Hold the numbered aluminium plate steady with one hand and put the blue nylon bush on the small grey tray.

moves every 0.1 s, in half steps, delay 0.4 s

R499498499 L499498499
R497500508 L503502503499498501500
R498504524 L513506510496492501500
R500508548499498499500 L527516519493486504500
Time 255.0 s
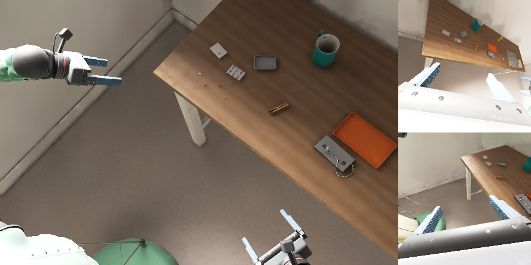C568 R515757283459556572581487557110e522794138 L413734387574564519554460426110e267763400

R502514571496496499500e541498575 L542526526489480506500
R502518591496494499500e543514604 L554534534484474510500
R502522602496494499491e539528622 L561538539483470511486
R501522606496494499500e532534629 L562540540483468511500
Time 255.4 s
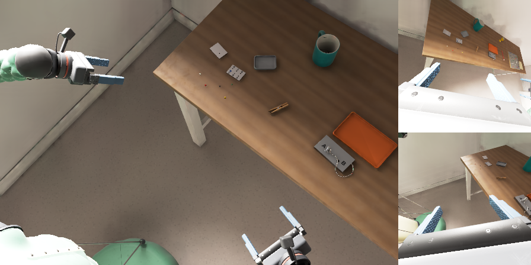C568 R515758288459556571581487557110e525793142 L416736389572566521558459430110e272765402

R499520605496494499493 L561540536484468510474
R497520605496496499500 L561538536483468508500
R497522605496496499493 L559538534483468508487
R498524606497494500500 L558540536483468511500
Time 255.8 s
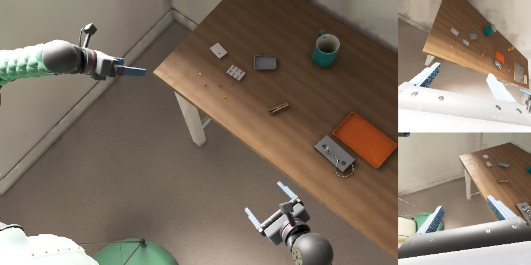C568 R516763308456559567578489561101e533796163 L429744397562574526573457448106e291770407

R498524606497494500493 L561542536483468511488
R498526606496496499500 L562542534483468511500
R497526607496496499493 L562542534483468508488
R497526607496494499500 L561542533483468508500
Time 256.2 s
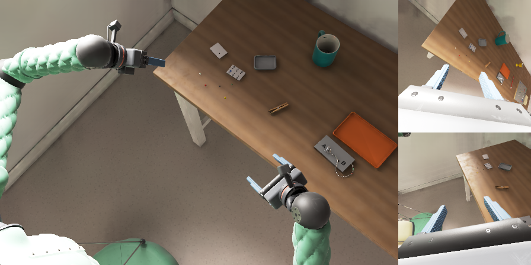C568 R516768327454562564576491564087e536800182 L440752404552580529584457468072e304773409

R497526605496494499493 L559544531484468510488
R494528605496496499500 L559544531483468511500e579500498
R494530605496496499493 L559544531483468511489e566474505
R494532605496496499500 L559544531484468510500e568470503
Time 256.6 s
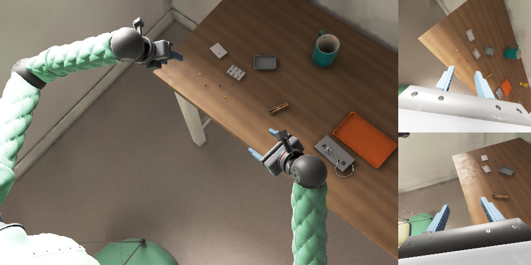C568 R516775352451564559573493568073e536803210 L455763413537588528592462497048e325776410

R494532605497494497494 L559546529483468508490e576490495
R492536603496494499500 L559548526482468510500e579490492
R489536603496496499500 L559550526482468510500e575480493
R488538602496496499500 L559550523484470510500e578488488
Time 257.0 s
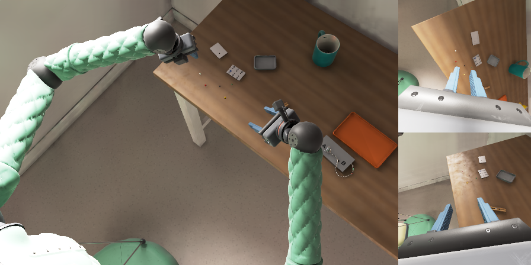C568 R516781371449566555570495571059e534803226 L466771419525594524593470519025e336774411

R485542599496496499500 L556552520484470510500
R482544596496496499500 L555556516483470508500
R478550595496494499500 L554560514483468508500
R477552585497494497500 L548560509484470510500
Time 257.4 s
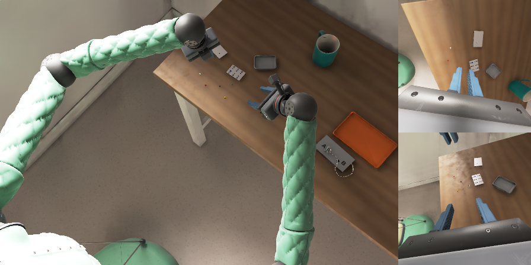C568 R515789392447568551567497574053e529801246 L478782425513598516588481544015e350770410

R473554572499496499500 L540558503486472508500
R473546552499498499500 L530550499489480506500
R476536532 L518540496
R484520515 L510522493
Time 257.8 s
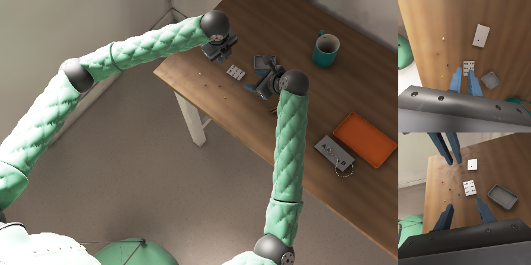C568 R511799412445570546564500577053e522797265 L490795429504600506577493563015e365772406

hold
hold
hold
hold
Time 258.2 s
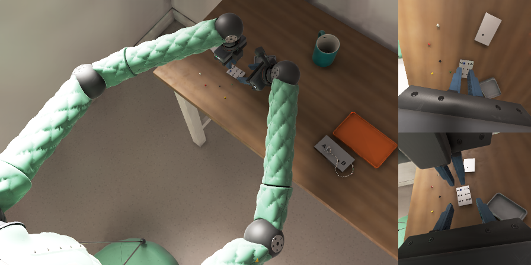C568 R507808422445571544563500578053e515797275 L496805429500600499570501572015e374775401

hold
hold
R499494496 L499494496
hold
hold
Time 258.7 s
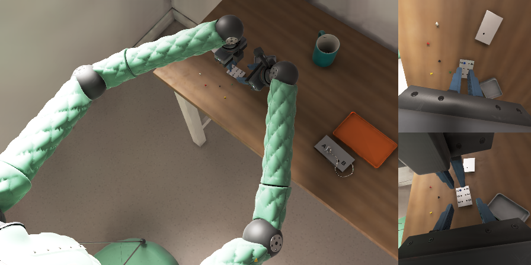C568 R506809422445571544563500578053e514797276 L496805429500600500570500572015e374776401

hold
R489502506 L496502499
R477508511 L493508499
R476518513 L493518499
R484524507 L497524497500498500500
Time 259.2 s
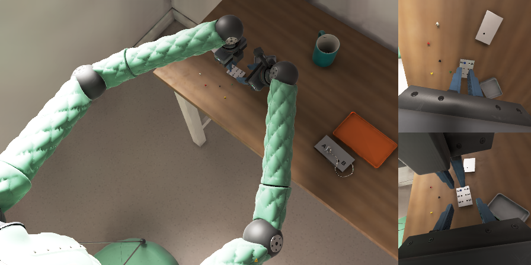C568 R506808422445571544563500578053e514797276 L496805428500600500570500572015e374776401

R493522501 L500522497
R499514499500500500480 L500514497
R500504497 L500512497
L497516497
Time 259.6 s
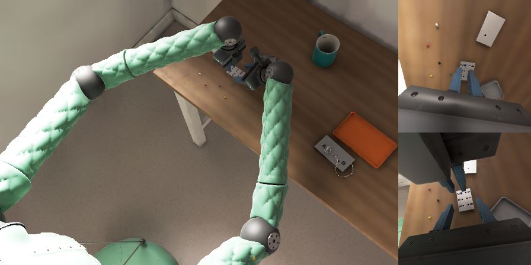C568 R503811424445571544563500578053e512798277 L495808429500600500570500572015e373777401

L499516499
L499512499
L500506497
R500498497500500500491 L500504497
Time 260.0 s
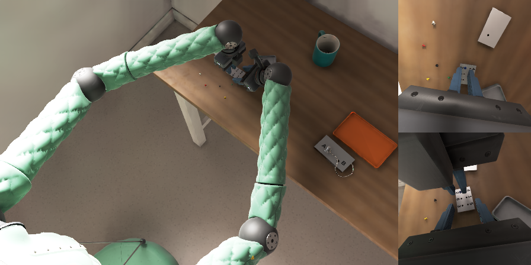C568 R502814425445571544563500578040e511800277 L495812428500600500569500572015e373779401

hold
hold
hold
L499500499
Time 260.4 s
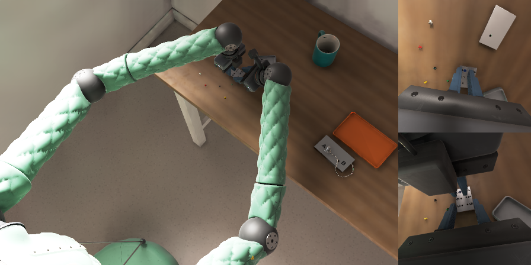C568 R502815425445571544563500578039e511800277 L495815429500600500569500572015e373781400

L497502500500500500497
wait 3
L499502499501500501497
hold
L499502499500500500497
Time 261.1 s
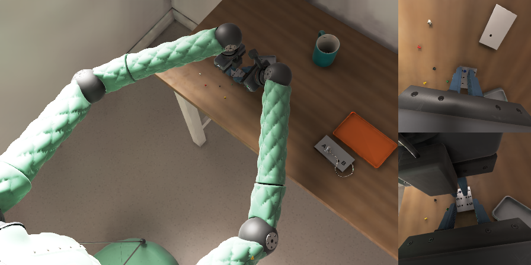C568 R502815425445571544563500578039e511800277 L495816429500600500569500572012e372781400

hold
L499500499
L499496499
L499490499
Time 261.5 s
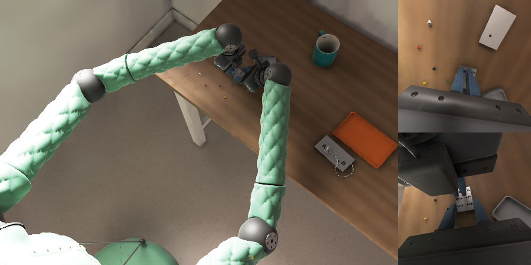C568 R502815425445571544563500578039e511800277 L495816429500600500569500572008e373781400

L499484499500500500506
L500478497
L500480497
L500482497
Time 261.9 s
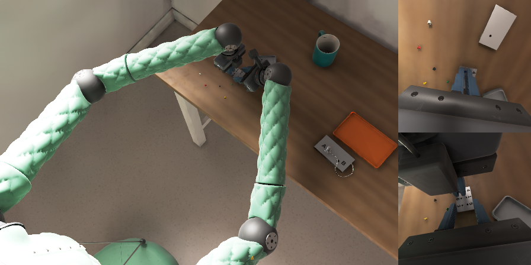C568 R502815425445571544563500578039e511800277 L494816429500600500569500572006e372781400

hold
hold
hold
L506490506
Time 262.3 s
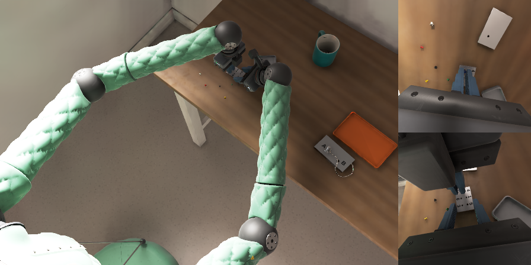C568 R502815425445571544563500578039e511800277 L494813429500600500569500572006e373780400

L514484517497500497500
L527480524493498490500
L537480526486496483500
L548480523482496476500
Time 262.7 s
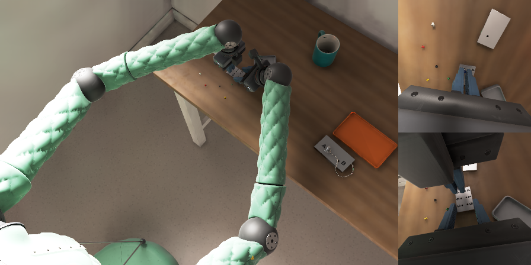C568 R502815425445571544563500578039e511800277 L494812429500600500569500572006e373780401

L556480520478496472500
L564484516478494472500e558488476
L566488510476494473500
L568492503478494472500
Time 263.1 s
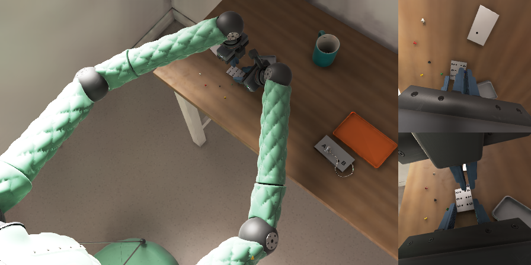C568 R502815425445571544563500578039e511800277 L499809434506600494568500573006e377777400

L568500498478494472500
L561508490480496474500
L550512485482496479500
L533514482487496484500
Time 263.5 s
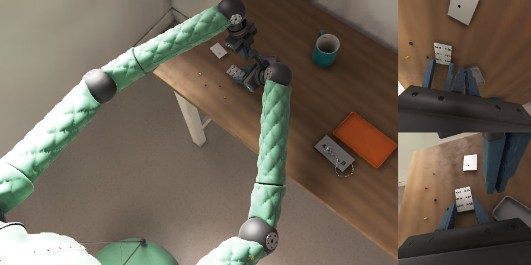C568 R502815425445571544563500578039e511800277 L512806438524595479566500575006e385776396

L518514485494498491500
R499496499 L510506487
hold
hold
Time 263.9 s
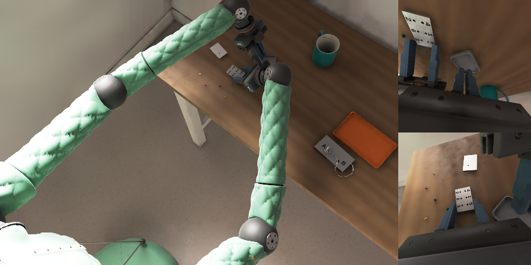C568 R502815425445571544563500578039e511800277 L526808437542584465563500578006e393779390

hold
L499506499
L499518499
L500520497
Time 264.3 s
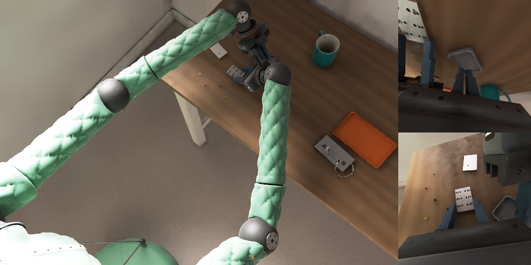C568 R502815425445571544563500578039e511800277 L528810435545582464563500578006e394780390

L497514497500500500510
L497504497500500500507
hold
hold
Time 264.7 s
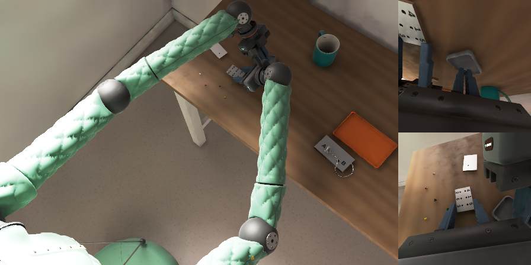C568 R502815425445571544563500578039e511800277 L528813435544582464563500578006e394781389

hold
hold
hold
hold
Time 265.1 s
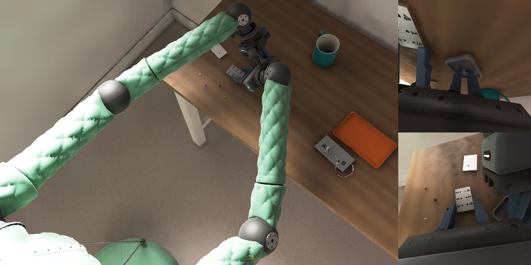C568 R502815425445571544563500578039e511800277 L528814435544582464563500578013e394782389

R500496497500500500513 L499486499
L496474499
L493458501
L487450507500500500508
R499496499 L480438514
R499492499 L470434521500500500521
R501482496 L462434527
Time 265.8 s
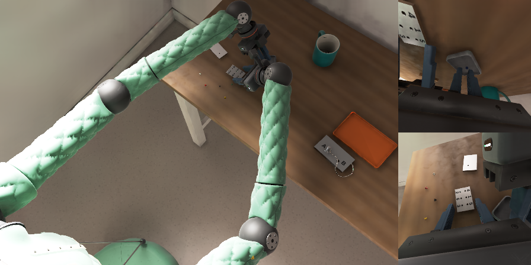C568 R502814425445571544563500578052e511800277 L527812435544582464563500578013e394781389

R507468490 L459440529500500500507e494462514
R520452480 L460448528
R531440472 L466458525500500500504
R544434462e526470492 L476472515
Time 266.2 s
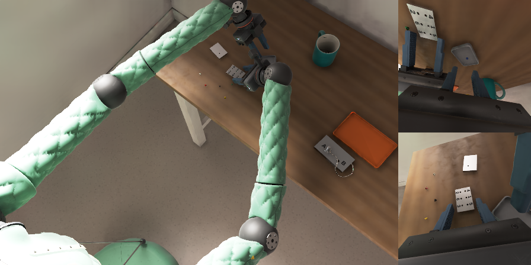C568 R502814425445571544563500578052e511800277 L523800439544582464563500578034e392777392

R553436454e530468485 L483482508
R553442454e527472485 L490488504
R545452461
R534464469
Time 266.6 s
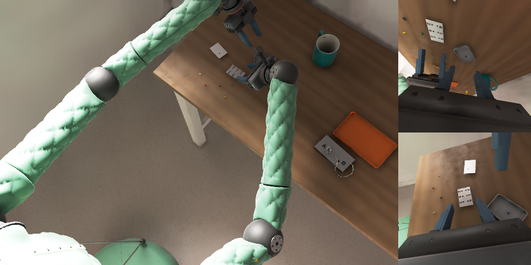C568 R507804421445571544563500578052e514797276 L516791445544582464563500578045e387773397

R526474478
R510488487
hold
hold
